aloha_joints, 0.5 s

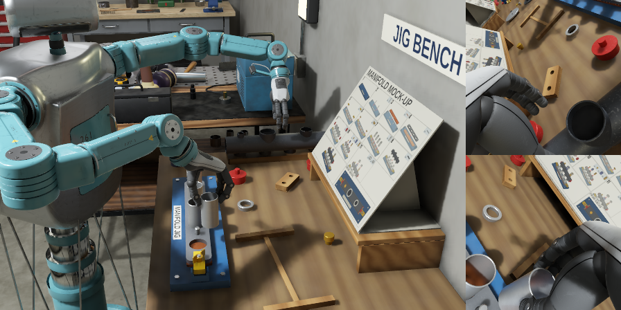R joints 94 49 -89 115 70 -57 30, 496 -127 140, 1 0 -100, 76 65 1, 34, tips 15 20 124, 22 69 125, 4 70 125. L joints 104 55 -109 52 138 -73 -80, 561 417 134, 0 0 -100, -38 93 0, 70, tips 15 -4 125, 21 -90 125, 4 -90 126. Torso joints 307. Base. Camera 809 -1063 713, -24 87 -43, 97 26 -1
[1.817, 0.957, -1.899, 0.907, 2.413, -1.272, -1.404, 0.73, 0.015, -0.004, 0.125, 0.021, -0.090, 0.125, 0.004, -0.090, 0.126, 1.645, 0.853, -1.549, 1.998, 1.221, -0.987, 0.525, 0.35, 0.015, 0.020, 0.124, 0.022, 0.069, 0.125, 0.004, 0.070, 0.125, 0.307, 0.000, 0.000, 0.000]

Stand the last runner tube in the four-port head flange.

[1.823, 0.959, -1.900, 0.913, 2.410, -1.271, -1.400, 0.73, 0.015, -0.005, 0.124, 0.021, -0.090, 0.125, 0.004, -0.090, 0.126, 1.597, 0.995, -1.586, 2.073, 1.199, -0.916, 0.467, 0.20, 0.016, 0.037, 0.120, 0.020, 0.057, 0.122, 0.004, 0.064, 0.123, 0.306, 0.000, 0.000, 0.000]
